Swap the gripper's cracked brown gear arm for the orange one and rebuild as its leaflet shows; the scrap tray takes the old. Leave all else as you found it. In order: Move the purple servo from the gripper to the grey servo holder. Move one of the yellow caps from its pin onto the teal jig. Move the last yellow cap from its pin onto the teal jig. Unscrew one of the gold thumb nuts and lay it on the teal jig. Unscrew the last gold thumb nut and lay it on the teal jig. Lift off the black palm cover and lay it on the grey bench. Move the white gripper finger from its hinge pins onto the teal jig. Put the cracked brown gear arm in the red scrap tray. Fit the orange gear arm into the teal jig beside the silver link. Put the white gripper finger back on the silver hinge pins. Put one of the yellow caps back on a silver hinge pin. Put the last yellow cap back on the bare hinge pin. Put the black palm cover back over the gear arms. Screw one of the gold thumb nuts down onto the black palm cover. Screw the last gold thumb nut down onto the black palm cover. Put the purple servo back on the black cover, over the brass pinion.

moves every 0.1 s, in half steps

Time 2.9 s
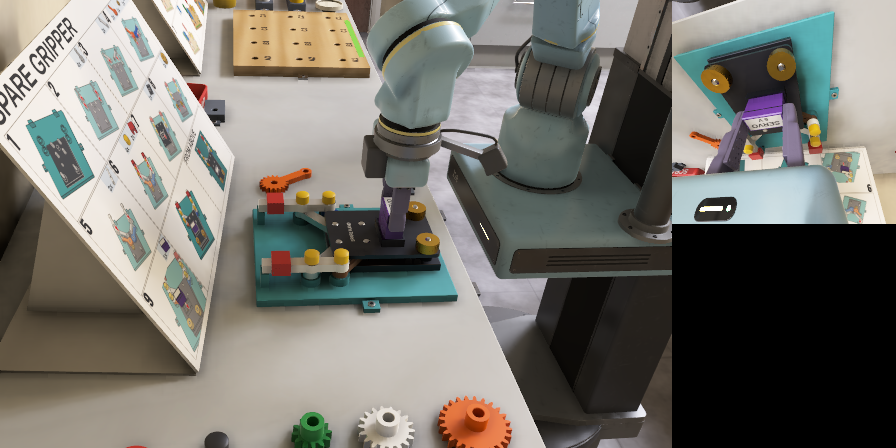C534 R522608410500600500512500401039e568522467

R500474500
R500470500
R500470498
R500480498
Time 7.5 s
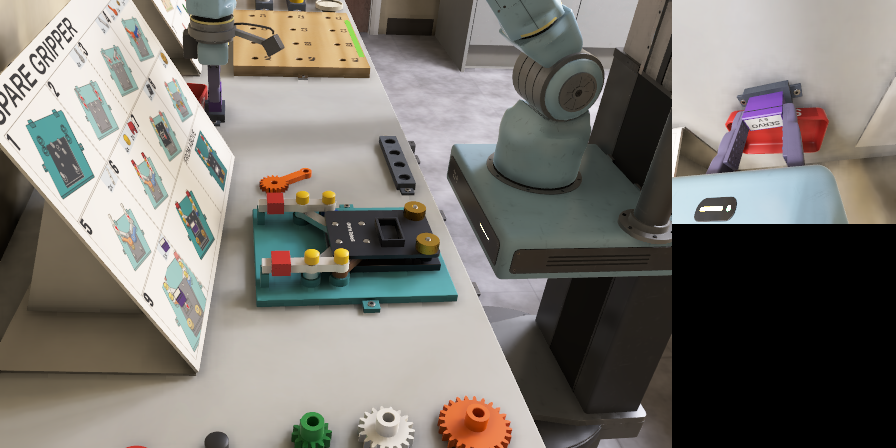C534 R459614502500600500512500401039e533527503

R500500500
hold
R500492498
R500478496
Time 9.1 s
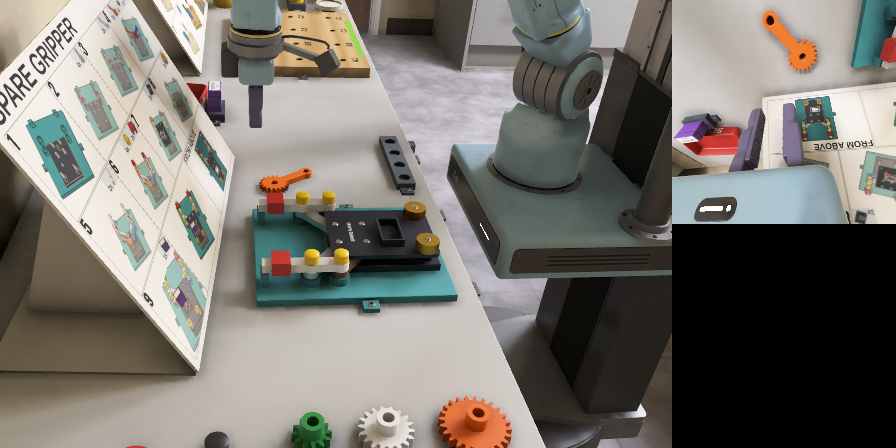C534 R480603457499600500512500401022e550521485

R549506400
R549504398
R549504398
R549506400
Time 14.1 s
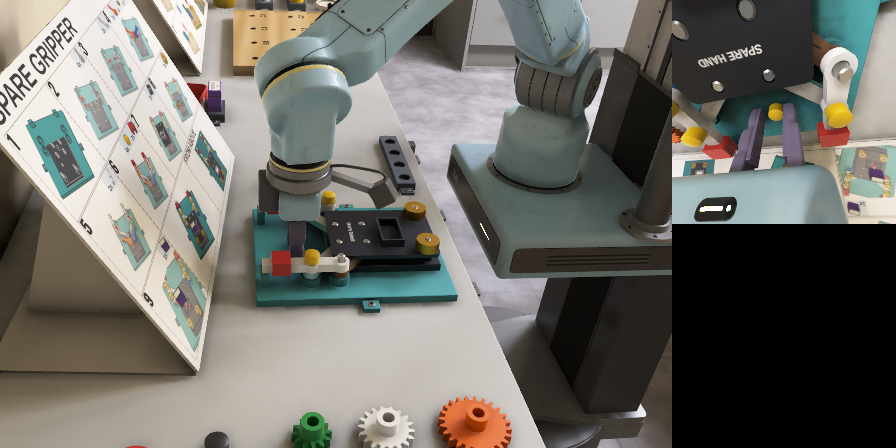C534 R495620410500600500512500401021e551536459

hold
R500498500
R500484498
R500466496
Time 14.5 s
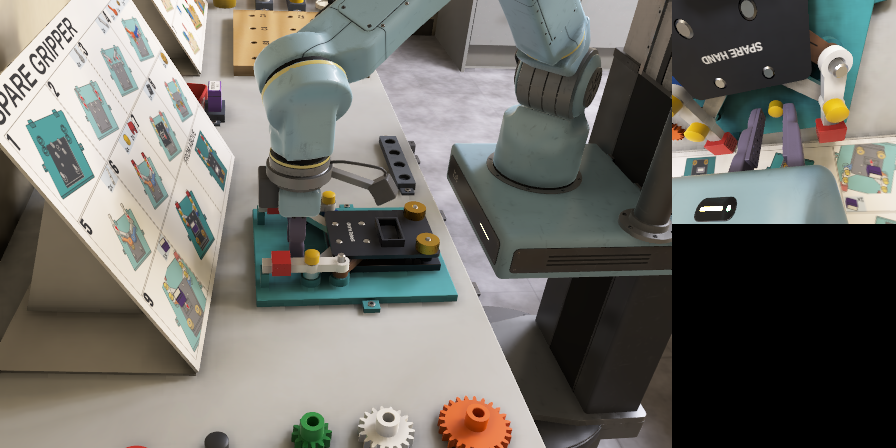C534 R495617409500600500512500401022e551536459

R502446496
R503436492
R511454473
R520478449
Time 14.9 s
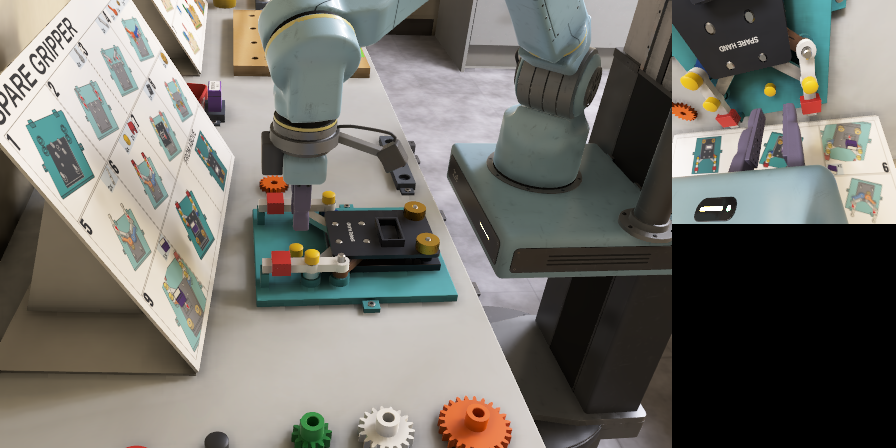C534 R496607405500600500511500401022e553534460

R522496443
R519500456
R511500475
hold
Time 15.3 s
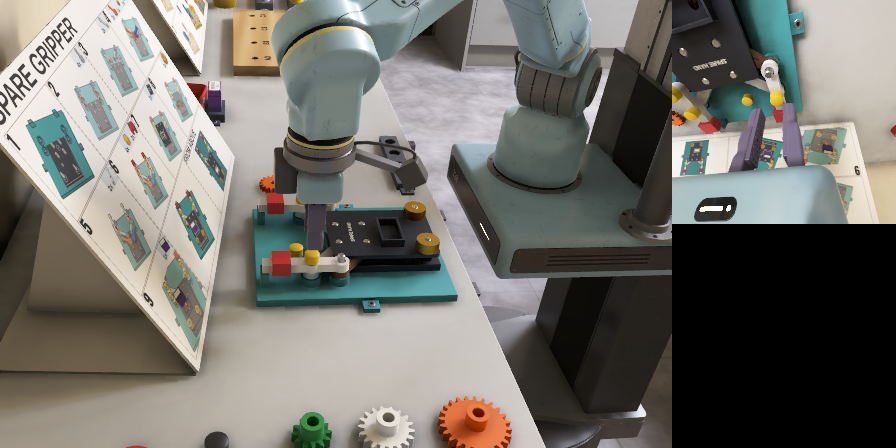C534 R500606397500600500512500401022e554538455

hold
hold
R500512500
R498524500500498500500
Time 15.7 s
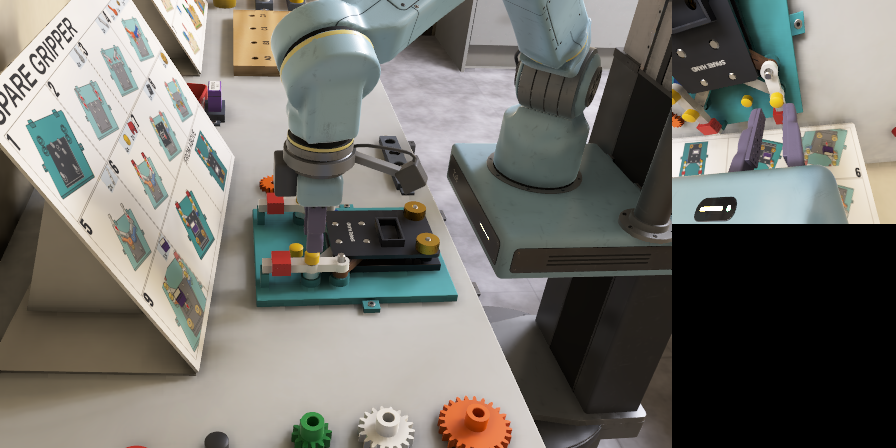C534 R499608397500600500512500401022e554538455

R498530500
R500528500500500500486
R500518502
hold
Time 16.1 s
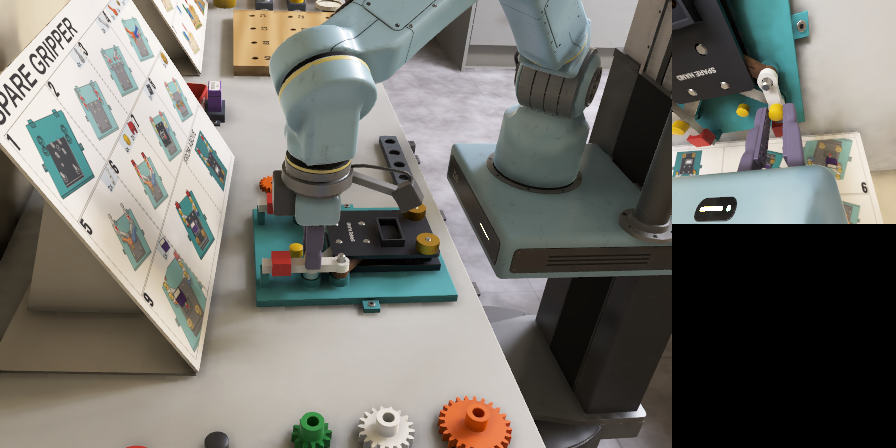C534 R499613397500600500512500401015e553539454

hold
hold
hold
R500494500
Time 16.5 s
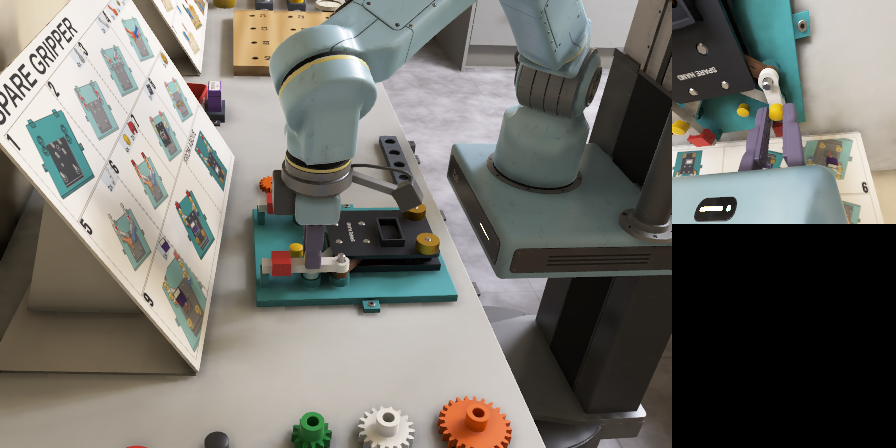C534 R499613397500600500512500401015e553539454

R500486500
R500478500
R500472500
R500482500
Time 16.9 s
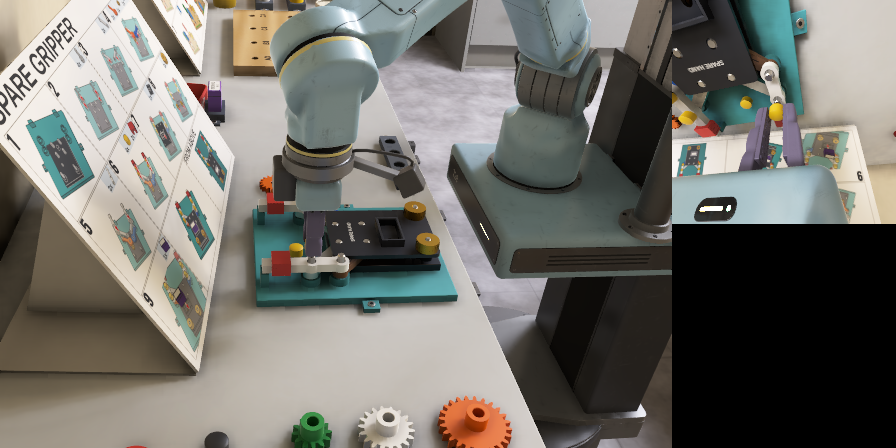C534 R499608397500600500512500401015e554538455

hold
hold
hold
R489500511
R474496523
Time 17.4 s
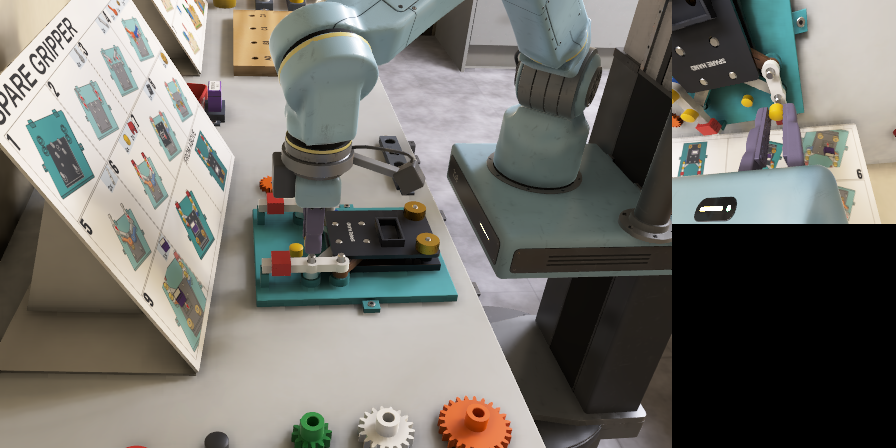C534 R498608398500600500512500401015e553538456

R456492539
R447494548
R455506543
R473522525
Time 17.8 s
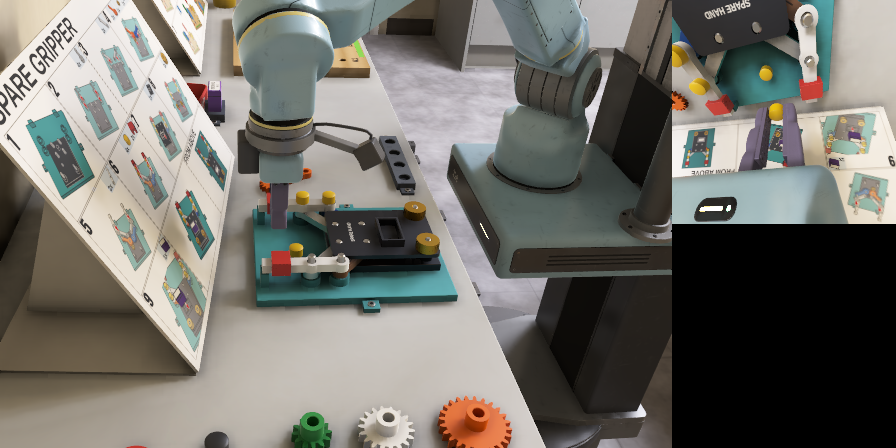C534 R489607407500600500512500401015e549537460

R489546511
R496562504
R500552500
R500532500
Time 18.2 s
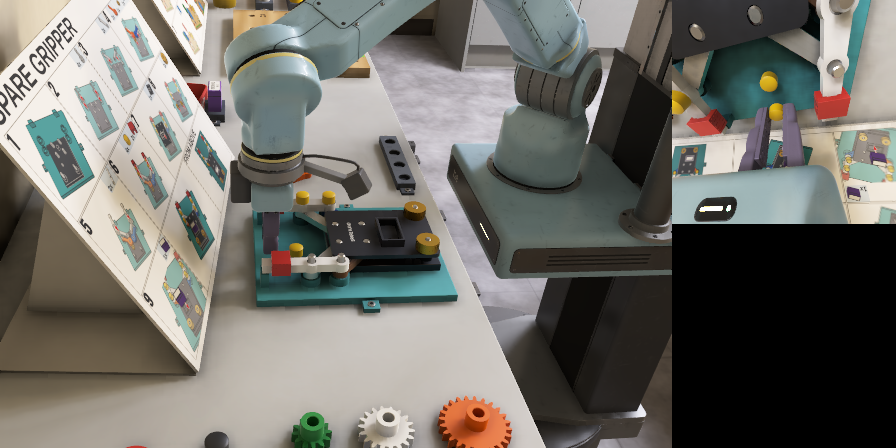C534 R487617409500600500512500401015e546540459

R500514500
hold
hold
R500500500500500500510
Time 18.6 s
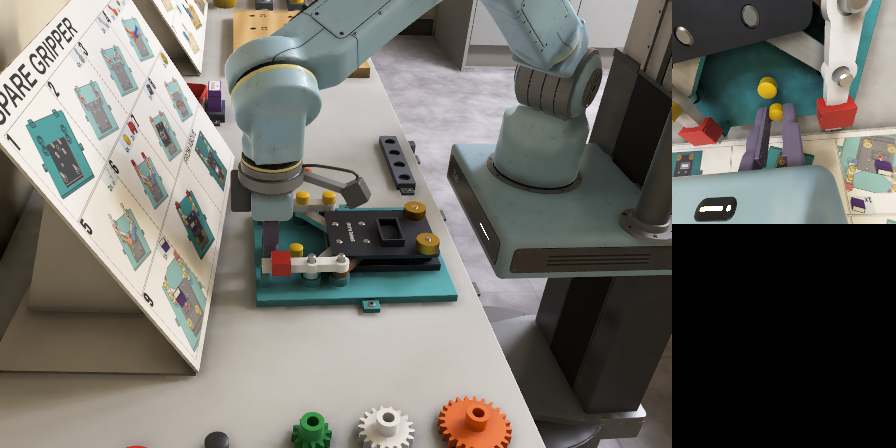C534 R487620409500600500512500401015e546541458

R500500500500500500507
hold
hold
R500498500
R500486498
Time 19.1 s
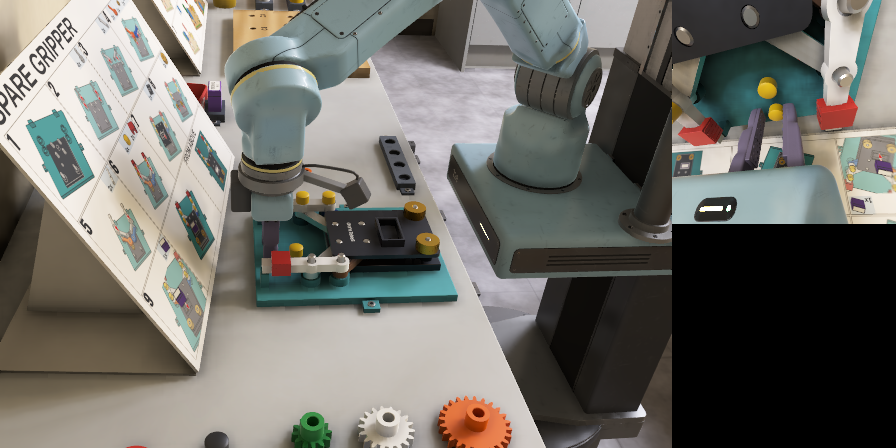C534 R487620409500600500512500401022e546541458

R500470496
R502446496500502500500
R504432498500508500500
R516442500500528500500
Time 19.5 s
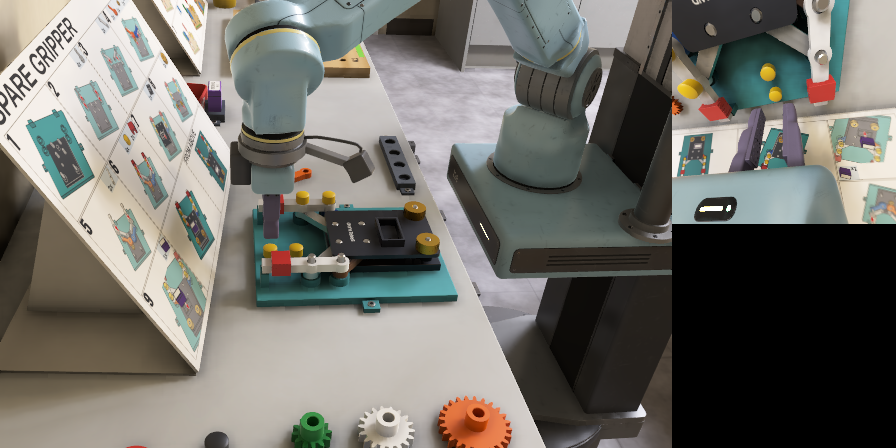C534 R488609408500600500510500400022e548538460

R530462499500554500510
R542484499500578498500
R549498502500594500500e557480485
R555506506500600500500
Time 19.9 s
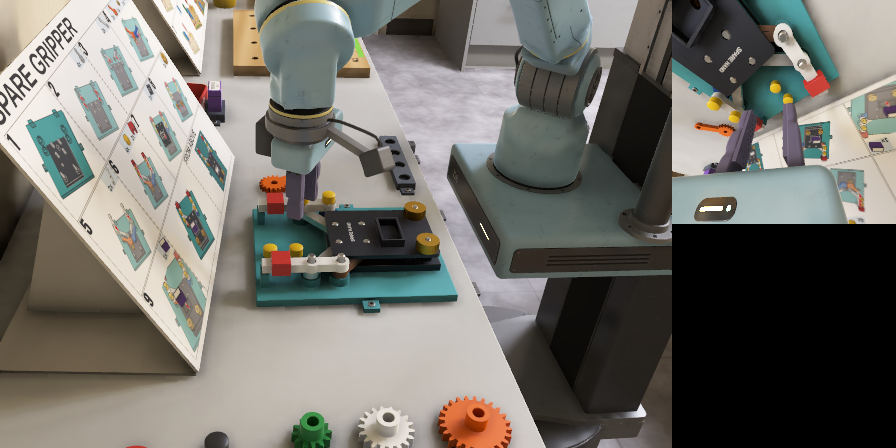C534 R496605408500600500457500410032e557533458

R557506504500598500500
R557506508500602500500
R559506509500602500500
R564504511500604500500
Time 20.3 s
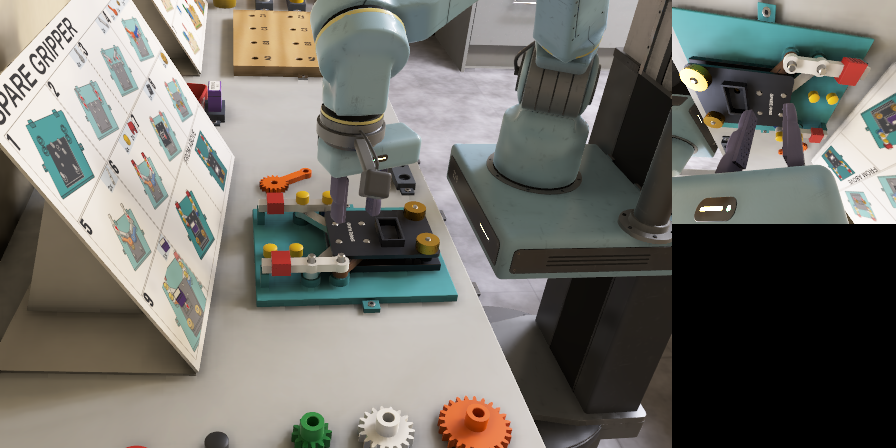C534 R509606409499600500407499465032e571529456

R564506511500604498500
R567506508500604498500
R568506510500602500500e577496487
R557504508500584500500
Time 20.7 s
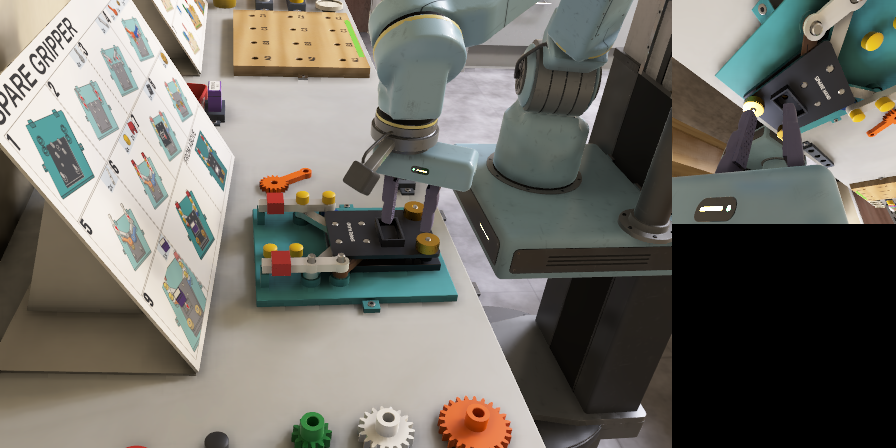C534 R523607411499600500408500540032e587527454

R541504505500560500500
R521502504502534500500
hold
hold
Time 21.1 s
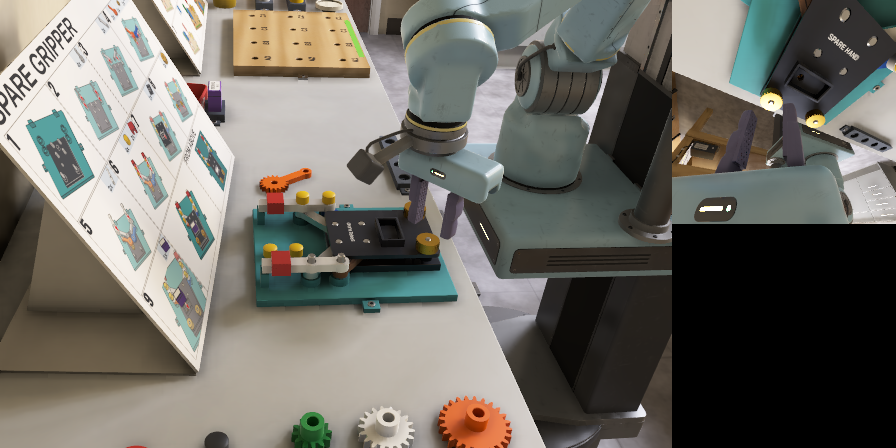C534 R529607412499600500424499565032e593527453

hold
R500512500
R500524498
R500528498
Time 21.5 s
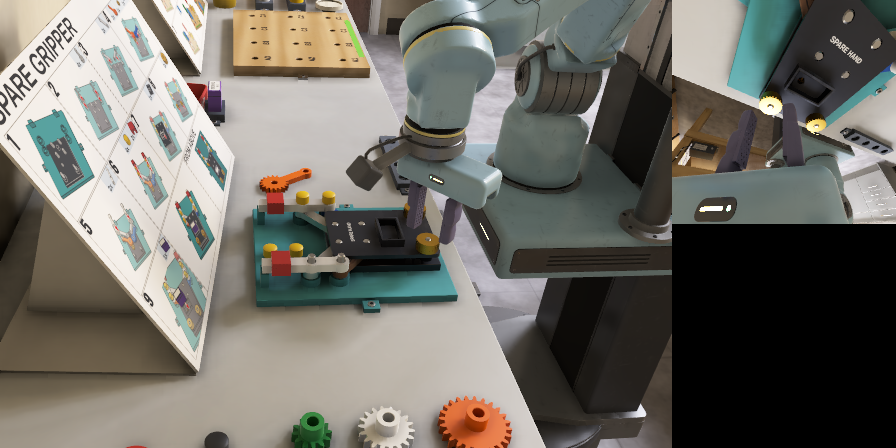C534 R529610412499600500424499565032e593528452

R502526500498500500485
R502518500
R502506498
hold
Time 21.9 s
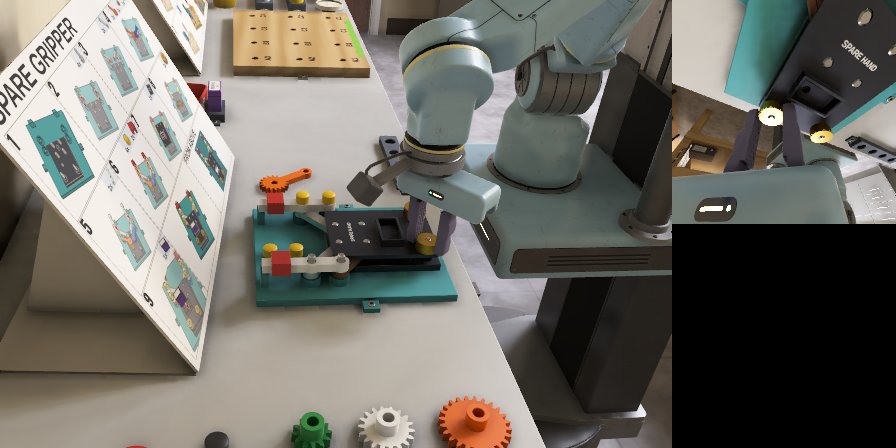C534 R529614412499600499424500565025e593529451

hold
hold
R498500498500474500500
R495500494502444500490
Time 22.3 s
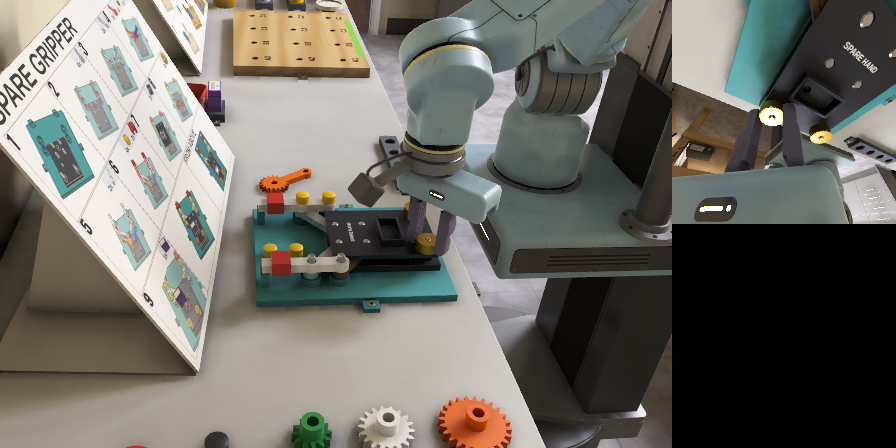C534 R529614411499600499420500559025e592528451

R495500493502418500500
R497500490500404500500
R499500490500394500500
R501500490500394500500
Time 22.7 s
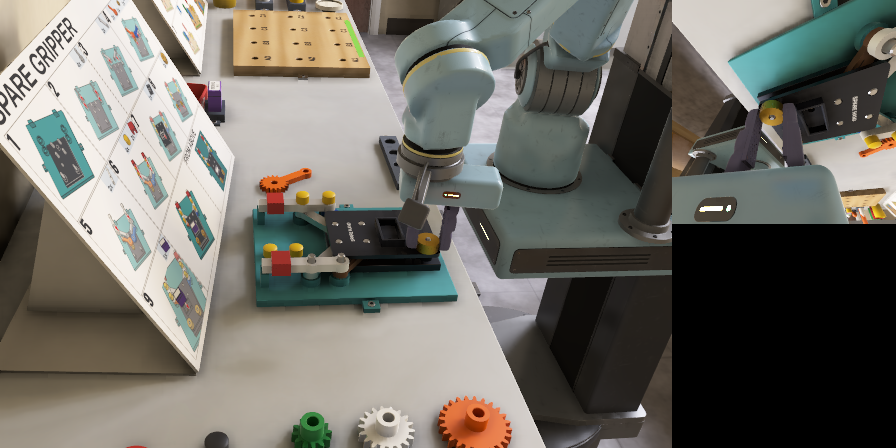C534 R529614409500600500400500495024e585526455

R503500490500394500500
R505500491500392500500
R507500493500392500500
R509500493500394500500
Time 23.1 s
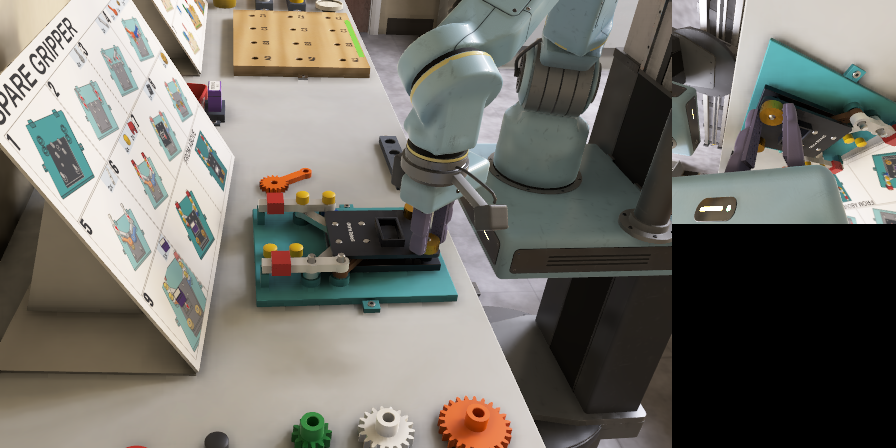C534 R530614407500600500435500424024e579524460

R510500497500396500500
R510500499500394500500
R510500501500392500500
R510498503500392500500
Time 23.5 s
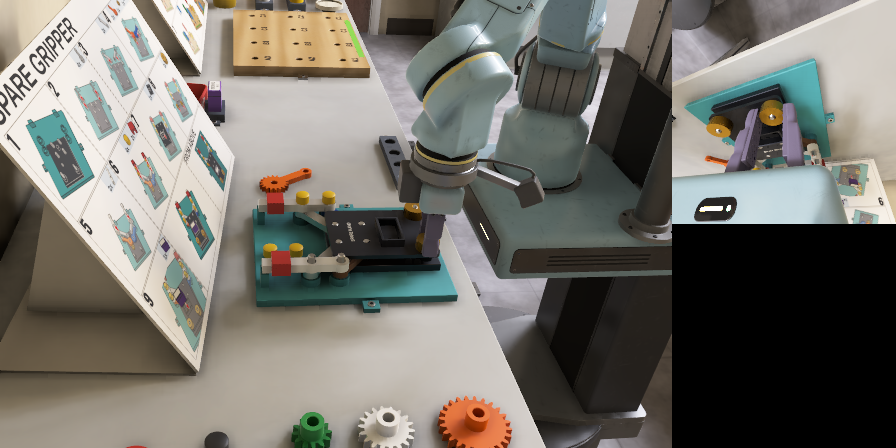C534 R532613406500600500509500400024e574522464

R511500505500394500500
R509500507500394500500e486494516
R507500507500394500500
R505500509500394500500
